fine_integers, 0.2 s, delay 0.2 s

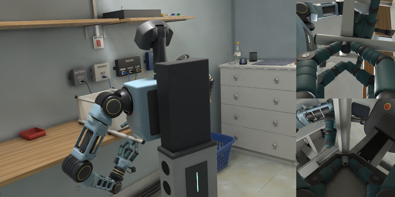R 283 35 836, -52 51 -68, 18 -71 -68, 112, tips 19 -92 115, 19 92 115, -19 12 132, -19 -13 132. L 253 76 813, 17 -63 76, 98 18 -7, 11, tips 18 14 130, 19 -13 130, -19 -5 127, -19 6 128. Base. Camera -944 601 1346, 86 -46 -23, -48 -87 -8
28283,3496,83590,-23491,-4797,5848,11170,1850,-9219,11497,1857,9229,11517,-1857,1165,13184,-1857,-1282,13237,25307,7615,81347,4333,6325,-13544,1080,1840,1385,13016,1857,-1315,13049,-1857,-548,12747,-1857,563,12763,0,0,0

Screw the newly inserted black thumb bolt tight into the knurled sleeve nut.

28254,3453,83643,-23504,-4799,5858,11170,1851,-9171,11489,1857,9157,11581,-1857,-26,12754,-1857,-130,12792,23733,6660,80841,7099,2381,-3227,0,1812,-1,12413,1857,793,12052,-1857,672,12126,-1857,-607,12140,-11,-1,1
